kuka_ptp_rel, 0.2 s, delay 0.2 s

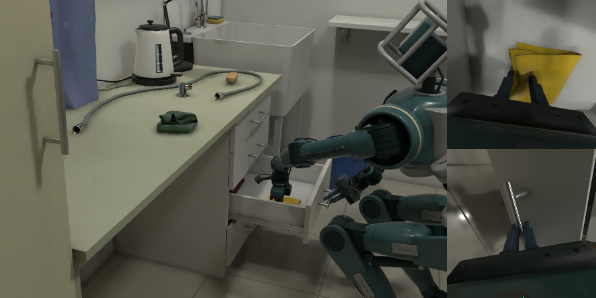R joints 49 51 -113 109 -25 -48 15, 395 -181 320, 71 24 -67, 63 22 75, 12. L joints 65 -3 -109 40 -89 50 -115, 528 -24 301, 7 -17 -98, 31 -93 18, 33. Torso joints 15. Base. Camera -439 1595 1299, 57 -73 -37, -78 -62 3

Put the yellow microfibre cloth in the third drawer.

R: PTP_REL {A1 -0.07, A2 -0.06, A3 0.01, A4 -0.12, A5 -0.08, A6 0.03, A7 0.07}
R: GRIP(0.5)
L: PTP_REL {A1 4.48, A2 0.30, A3 -2.35, A4 4.21, A5 1.24, A6 4.10, A7 4.34}
L: GRIP(41.9)
